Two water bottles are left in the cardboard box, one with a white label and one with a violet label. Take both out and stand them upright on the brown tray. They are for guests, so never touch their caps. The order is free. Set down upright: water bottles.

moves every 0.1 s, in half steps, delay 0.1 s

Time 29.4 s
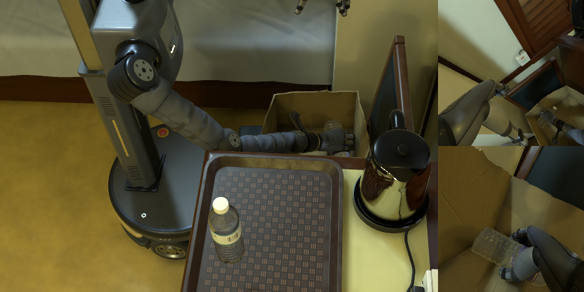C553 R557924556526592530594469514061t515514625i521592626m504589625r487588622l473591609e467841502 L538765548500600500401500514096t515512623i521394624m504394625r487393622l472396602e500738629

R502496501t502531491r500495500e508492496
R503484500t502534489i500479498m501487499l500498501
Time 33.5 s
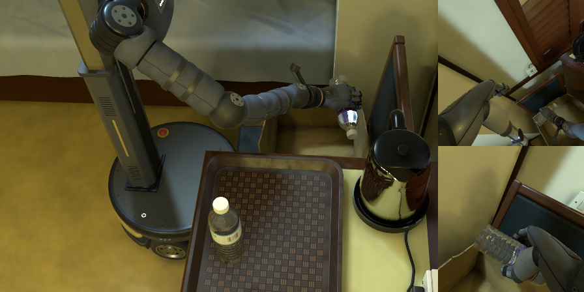C553 R557864552526592529594469513053t515518624i521587626m504585625r487584622l472589609e474784487 L538722548500600500401500514096t515512623i521394624m504394625r487393622l472396602e500695629

R473422437486506485500e486452422
R472428432482508480500e478464431
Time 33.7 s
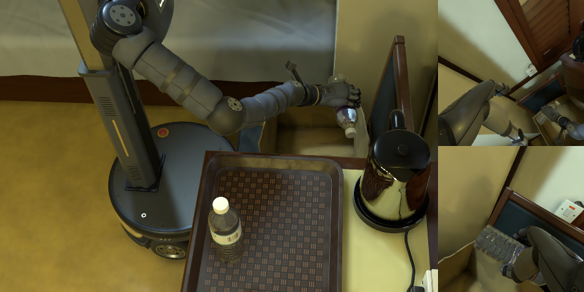C553 R555853545532592524592464513053t515518624i521587626m504585625r487584622l472589609e474779478 L538722548500600500401500514096t515512623i521394624m504394625r487393622l472396602e500695629

R469434432479510478500e470470438
R468438434474510477500e471474448
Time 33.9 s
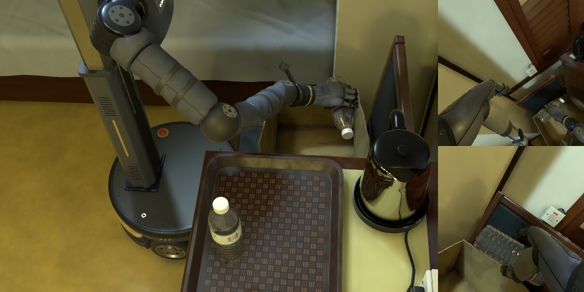C553 R552846537540590516590458512053t515518624i521587626m504585625r487584622l472589609e471774470 L538722548500600500401500514096t515512623i521394624m504394625r487393622l472396602e500695629

R468442434472510478500e473474454
R468442434471512482500e474474457
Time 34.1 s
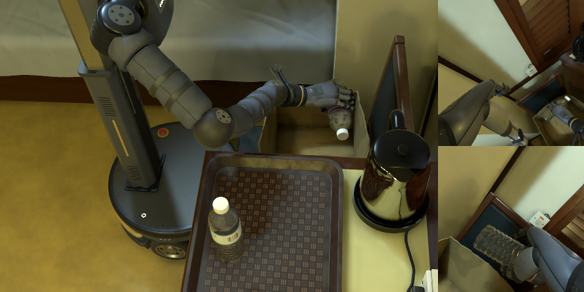C553 R548839529548588505587452513053t515518624i521587626m504585625r488584622l472589609e467771464 L538722548500600500401500514096t515512623i521394624m504394625r487393622l472396602e500695629

R470438435470512484500e476472461
R473432437469512485500e478468465
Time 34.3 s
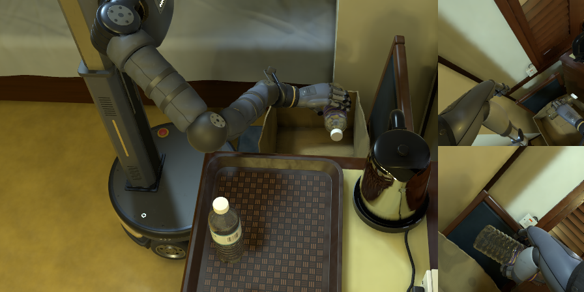C553 R546835523552585496585449514053t515518624i521587626m504585625r488584622l472589609e464769459 L538722548500600500401500514096t515512623i521394624m504394625r487393622l472396602e500695629

R475428438466512489500e478466468
R475424441465512490500e482460470
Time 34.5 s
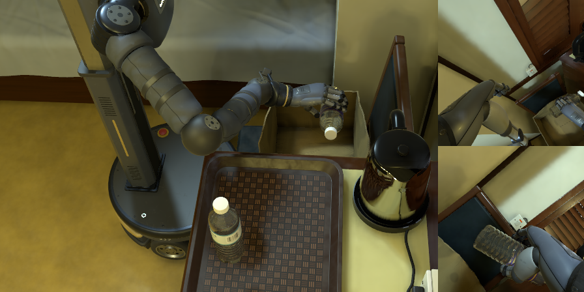C553 R543828516556581484582446516053t515518624i521586626m504585625r488584622l472589609e462765455 L538722548500600500401500514096t515512623i521394624m504394625r487393622l472396602e499695629

R476422444466512493500e485456472
R479422446465512498500t502536488
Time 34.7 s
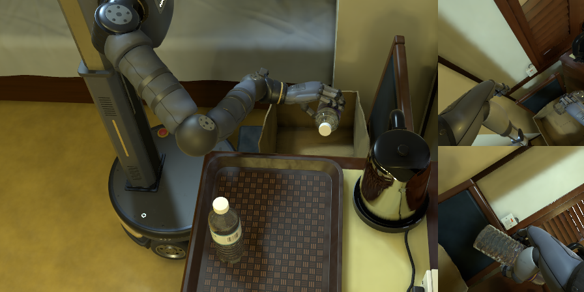C553 R540817507558575469581445520053t516518624i521586626m504585625r488584622l472589609e459761451 L538721548500600500401500514096t515512623i521394624m504394625r487393622l472396602e500695629

R482422449464514502500
R484420450466514503500
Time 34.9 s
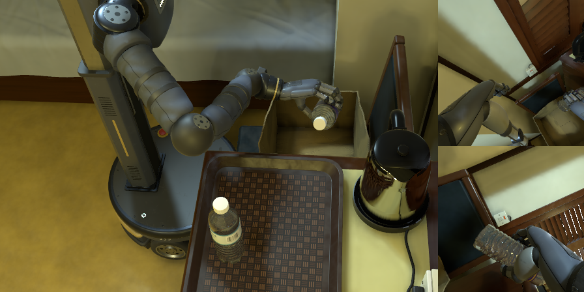C553 R537809500557570456582448524053t516518624i521587626m504585625r488584622l472589609e458756449 L538722548500600500401500514096t515512623i521394624m504394625r487393622l472396602e500695629

R483422451465512505500e490458486
R483426451465512508500e492454487
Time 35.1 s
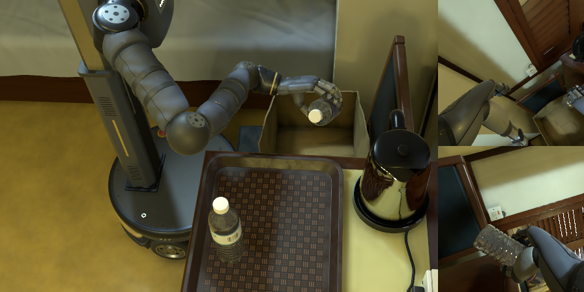C553 R535800494553564445584452526053t517518624i521587626m504585625r488583622l472589609e456752447 L538722548500600500401500514096t515512623i521394624m504394625r487393622l472396602e499695629

R484430453467514509500
R486434454469514513500
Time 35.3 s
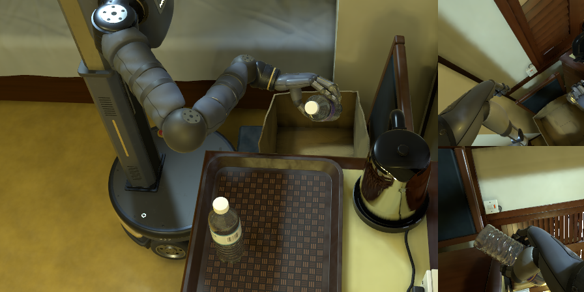C553 R533792488548558435587459527053t517518624i521587626m504585625r488583622l472589609e455747445 L538722548500600500401500514096t515512623i521394624m504394625r487393622l472396602e499695629

R486438451469514513500
R484442450469514513500
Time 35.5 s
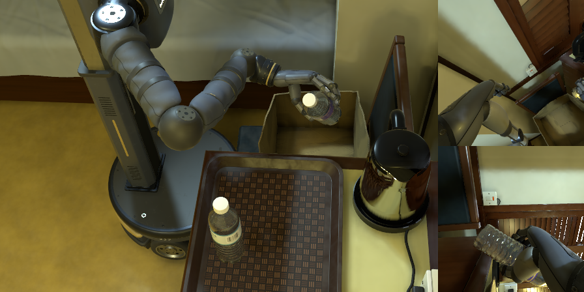C553 R532787484543554428589464527053t517518624i521587626m504585625r488583622l472589609e454744444 L538722548500600500401500514096t515512623i521394624m504394625r487393622l472396602e499695629

R485448448470514515500
R485454445471514517500e487470491
